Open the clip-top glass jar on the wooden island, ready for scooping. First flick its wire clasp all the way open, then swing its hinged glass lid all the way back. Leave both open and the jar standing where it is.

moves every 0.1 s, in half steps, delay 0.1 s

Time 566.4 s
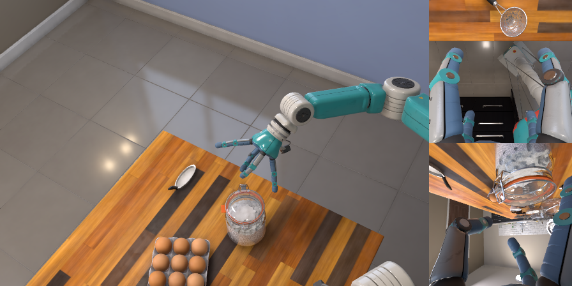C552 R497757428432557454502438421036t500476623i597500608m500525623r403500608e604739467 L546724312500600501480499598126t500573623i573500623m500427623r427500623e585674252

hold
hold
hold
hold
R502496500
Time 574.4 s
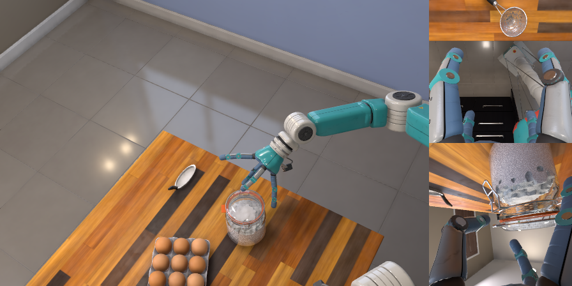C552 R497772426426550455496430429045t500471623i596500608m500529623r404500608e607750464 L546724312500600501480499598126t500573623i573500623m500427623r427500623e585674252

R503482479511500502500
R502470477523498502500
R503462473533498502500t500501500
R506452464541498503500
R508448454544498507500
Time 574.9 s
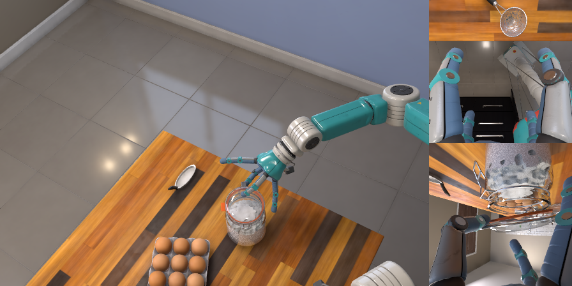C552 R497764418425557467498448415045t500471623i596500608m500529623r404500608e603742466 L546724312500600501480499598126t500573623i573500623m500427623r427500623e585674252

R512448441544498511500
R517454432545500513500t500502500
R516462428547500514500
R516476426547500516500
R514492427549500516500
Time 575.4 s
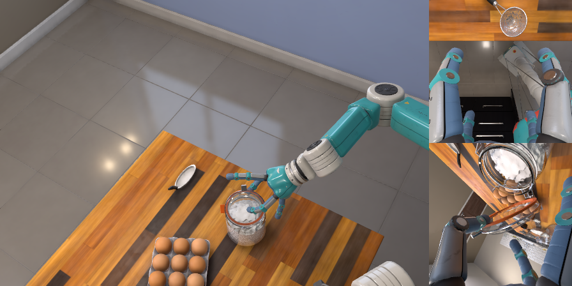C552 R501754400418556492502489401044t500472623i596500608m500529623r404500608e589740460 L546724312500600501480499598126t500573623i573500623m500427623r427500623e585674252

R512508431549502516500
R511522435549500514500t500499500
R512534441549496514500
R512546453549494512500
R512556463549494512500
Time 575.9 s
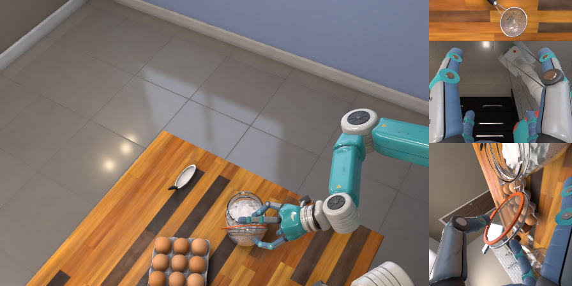C552 R503760385411544513502531405045t500471623i596500608m500530624r404500608e576747447 L545724312500600501480499598126t500573623i573500623m500427623r427500623e585674252

R512560478549492512500m500498500
R512560490548492510500m500498499
R511554502550490508500
R510546510550490506500m500497499
R507536517549490504500
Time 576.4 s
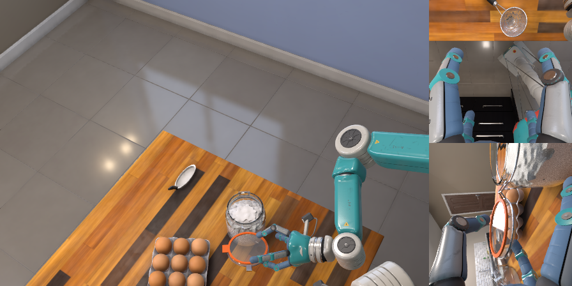C552 R506777382406526524503574433045t500471623i596500608m500530623r404500608e574754439 L545724312500600501480499598126t500573623i573500623m500427623r427500623e585674252

R506530521549490504500
R507526527548490508500m500497499
R508522533547490512500
R507516539539492516500
R507510541531494517500
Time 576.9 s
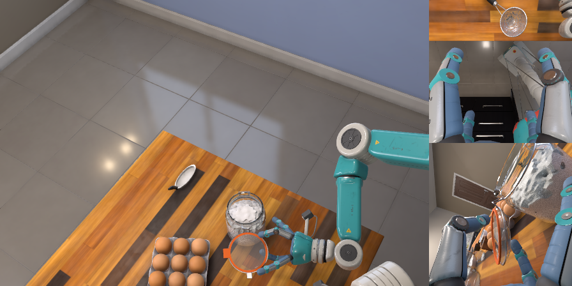C552 R507784390403506523499596472044t500471623i596500608m500529623r404500608e576753442 L545724312500600501480499598126t500573623i573500623m500427623r427500623e585674252

R504502526518498513500
R502498510
R502496500
hold
hold
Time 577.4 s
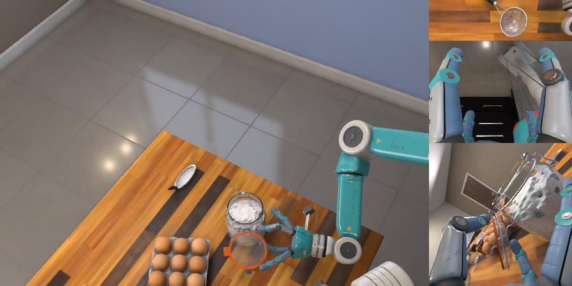C552 R507785393403499522494598480044t500471623i596500608m500529623r404500608e577753444 L545724312500600501480499598126t500573623i573500623m500427623r427500623e585674252

R521498503500498498500
R541498503501498496500m500498500
R557490500503498493500
R562474495503496493500m500501501e509488519
R547444492500496498500e501476518
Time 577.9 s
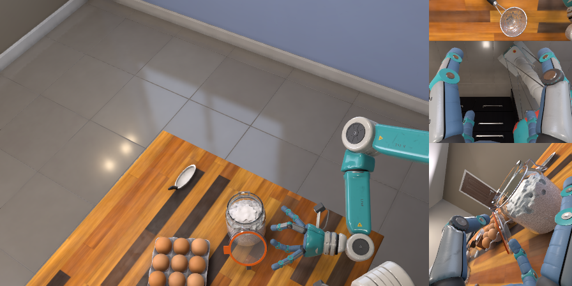C552 R517784393402502521498598481043t500471623i596500608m500527623r404500608e579753446 L546724312500600501480499598126t500573623i573500623m500427623r427500623e585674252

R529418491497498505500e494468513
R515418491495500507500m500501500
R507438493
R501466496498500502500
R500486498
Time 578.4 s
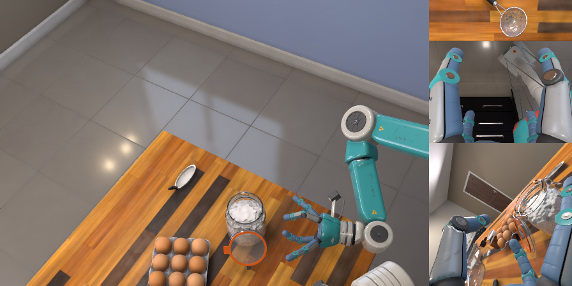C552 R522766391402500519496598479044t500471623i596500608m500529623r404500608e578745450 L546724312500600501480499598126t500573623i573500623m500427623r427500623e585674252

R502496500
hold
hold
hold
hold
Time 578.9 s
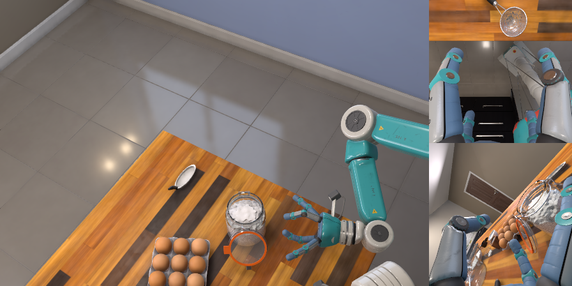C552 R522766391402500519496598478044t500471623i596500608m500529623r404500608e578745450 L546724312500600501480499598126t500573623i573500623m500427623r427500623e585674252

hold
hold
hold
hold
hold
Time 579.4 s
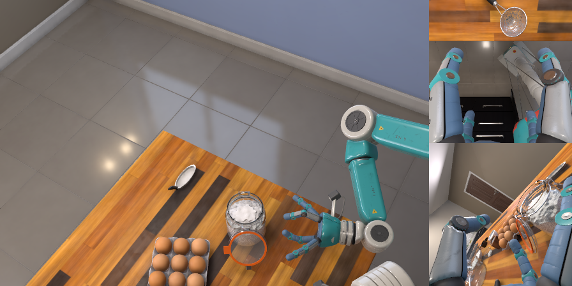C552 R522766391402500519496598478044t500471623i596500608m500529623r404500608e578745450 L546724312500600501480499598126t500573623i573500623m500427623r427500623e585674252

done
